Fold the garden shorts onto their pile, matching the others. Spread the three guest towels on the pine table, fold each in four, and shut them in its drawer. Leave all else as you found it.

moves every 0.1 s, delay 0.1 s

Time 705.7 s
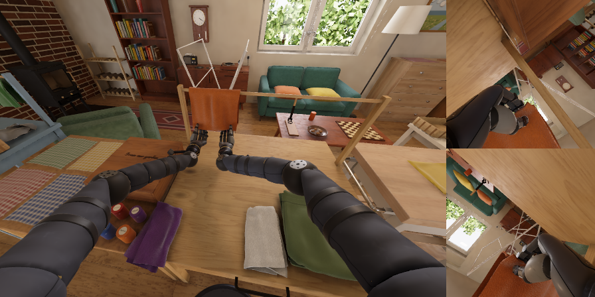C542 R513608411508441581506581558001t515537626i522553626m504553626r487553622l473556609e554580310 L469610420511442580493419442002t515461625i521443625m504445625r488446622l472444609e426585306 E500541

Rt500505499i499496499m500494500r500494500l500495500 Lt500493500i500505500m500505500r500506500l500505500
Rm500499500l500494500 L500500500t500493499i500506500m500506500r500505500l500505500
Rt501519494i498489496m500496498 Lt500496499i500508499m500507499l500505500
Rt503533486i498481492m501493495 Li500509498
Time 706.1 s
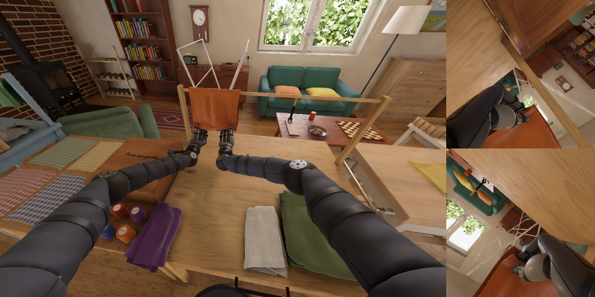C542 R513608411508441581506581558000t515537626i521552626m504550626r487548622l472550610e554580310 L468610420511442580493419442000t515461626i521444627m504447627r488452622l472449609e426585306 E500541

Rt505541479i497476489m501490494 Lt501483495i499508497m500505497
Lt503468489i498514494m501508495
Rt505540478 Lt505456480i498521490m501511493
Lt506455478i498524489m501513493
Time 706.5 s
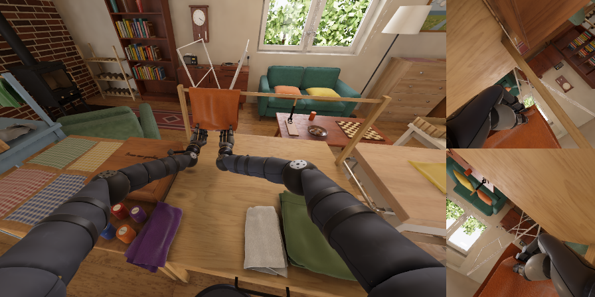C542 R513608411508441581506581558000t515539625i522552626m504550625r487548622l473549609e554580310 L468610420511442580493419442000t514459626i520445627m504447627r488453622l472451609e426585306 E500541

Lt506456477m501514492
Rt505539479
R500500499 L500500499
R500499495 L499499495
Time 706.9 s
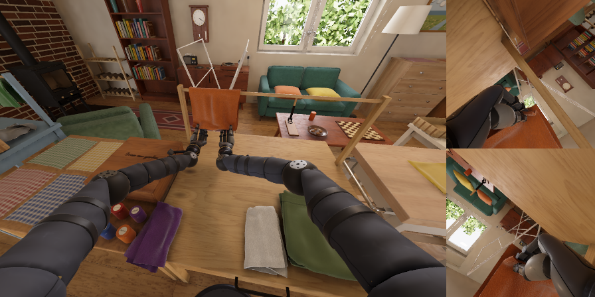C542 R513608411508441581506581558000t515540625i522552626m504550625r487548622l473549609e554580310 L469610420511442580493419442000t514456625i522446627m502447627r488453622l472451609e425585306 E500541

R500498490 L498498489
R499497484 L497497483t506459479
R498496480500501500500 L496496480500499500500e480495495
R498495479 L496495478e480493495
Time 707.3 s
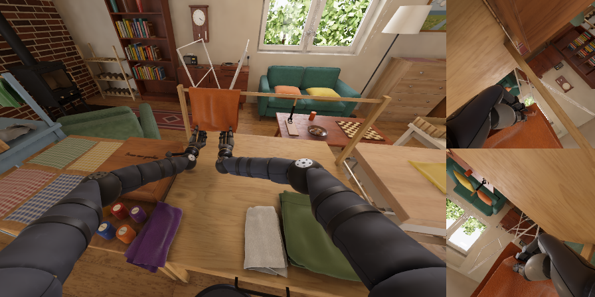C542 R512607405508442581506581558000t515540625i522552626m504550625r487548622l473549609e559579310 L467609413510442581493419442000t514456625i522445627m502447627r488453622l472451609e418584305 E500541

R498495480r500499499 L496494479501499500500
R499496481 L497493480
R498495482500501500500 L497493480
R499494482 L497492481500499500500
